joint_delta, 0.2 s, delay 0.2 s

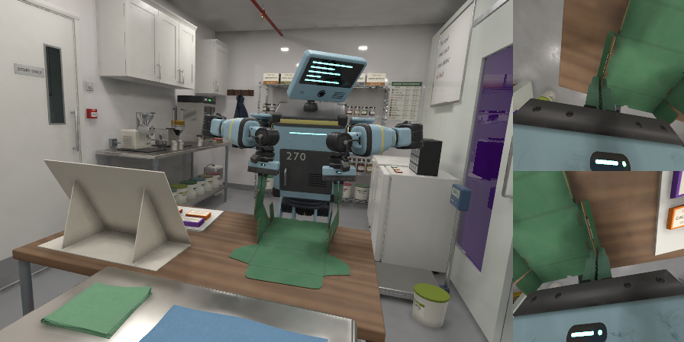R joints 115 30 -97 96 93 -88 66, 501 -139 1003, 1 -6 -100, -1 -100 6, 2. L joints 115 29 -98 93 93 -89 63, 510 145 1001, 0 8 -100, -1 -100 -8, 2. Torso joints 466. Base. Camera 1628 86 1280, -96 -21 -17, -22 97 4

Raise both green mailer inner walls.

R437643540539520597392499 L440641540542516595400498 B500500500
